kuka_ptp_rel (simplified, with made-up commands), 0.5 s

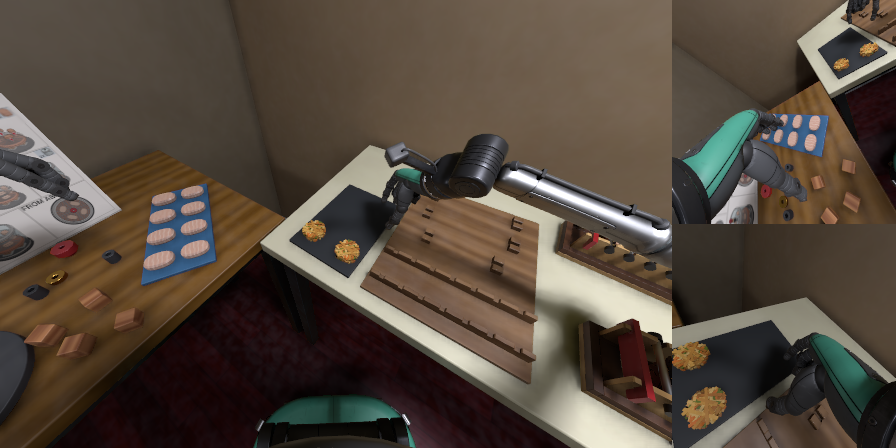R joints 65 60 -61 125 50 -69 71, 497 -130 78, 2 29 -96, 100 -5 0, 44, tips 15 6 124, 15 87 125, 6 43 74, -10 40 66, -22 39 60. L joints 70 123 -49 126 124 -60 -20, 346 394 220, 0 0 -100, -90 43 0, 96, tips 15 12 123, 21 -106 124, 4 -106 125, -13 -107 122, -28 -104 102. Torso joints 234. Base. Camera 143 -3 424, 67 -2 -74, -3 -100 0

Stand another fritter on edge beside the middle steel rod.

R: PTP_REL {A1 -4.46, A2 -13.89, A3 -1.08, A4 -6.29, A5 -3.36, A6 10.09, A7 2.75}
